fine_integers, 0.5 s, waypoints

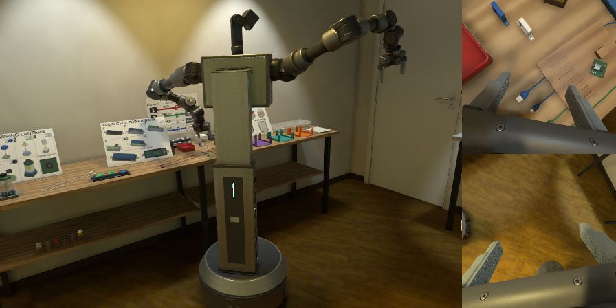R 104 -778 511, 41 -14 -90, 36 -88 30, 110. L 395 327 115, 47 -4 -88, -10 -100 0, 80. Base. Camera -1686 -365 623, 93 23 -28, 23 -97 -4
10369,-77797,51141,27829,6301,5567,11000,39505,32686,11496,30245,-1497,7513,7984,0,0,0

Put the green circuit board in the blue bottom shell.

10335,-77823,51129,27829,6301,5563,11000,40990,29183,11481,30254,-1417,7523,3984,2,0,10
